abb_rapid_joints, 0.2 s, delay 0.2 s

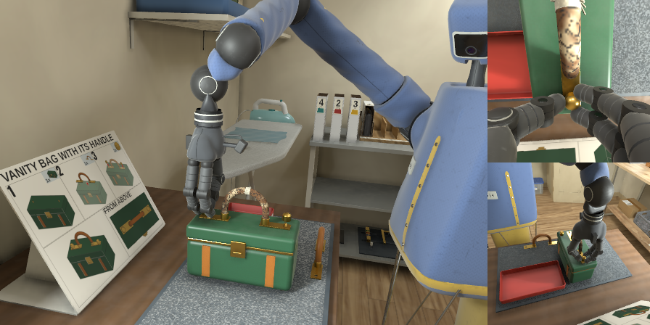R joints 129 -3 -111 94 -63 37 111, 662 235 162, 0 0 -100, 22 97 0, 7, tips 0 -15 176, 15 15 178, -15 13 177. Torso joints 488. Camera 497 1051 496, 10 -96 -27, -99 -12 5
MoveAbsJ [128.7,-2.8,-111.2,94.1,-63.4,36.8,111.4], vmax, fine, tool0;
g_MoveTo 6.8;
Set_thumb [0.0,-15.1,175.9];
Set_index [15.2,15.1,177.9];
Set_middle [-15.2,13.2,177.1];
Set_torso [488.2];

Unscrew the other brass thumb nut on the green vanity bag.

MoveAbsJ [132.5,-4.2,-116.1,94.9,-56.3,39.5,79.6], vmax, fine, tool0;
g_MoveTo 0.0;
Set_thumb [0.0,-9.9,174.1];
Set_index [15.2,10.1,176.2];
Set_middle [-15.2,10.2,176.2];
